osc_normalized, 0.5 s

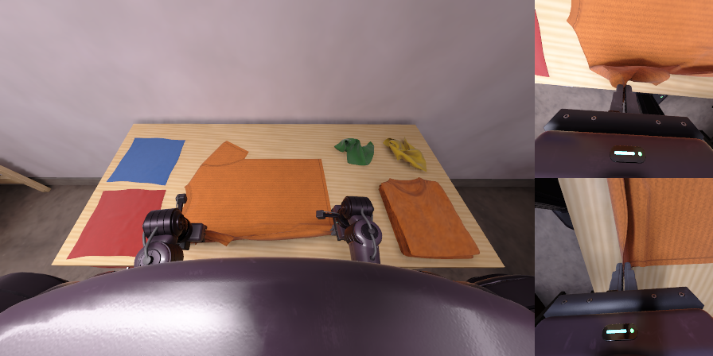R 305 -255 880, -5 0 -100, 100 0 -5, 3. L 264 238 957, 8 1 -100, 0 -100 -1, 4. Base. Head 0 58. Camera 120 0 1567, 53 0 -85, 0 -100 0

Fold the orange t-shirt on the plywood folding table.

[0.216, 0.001, 0.022, 0.001, 0.061, 0.002, 0.93, 0.471, -0.005, -0.012, -0.001, -0.172, -0.001, 0.92, 0.000, 0.000, 0.000, 0.000, 0.000]
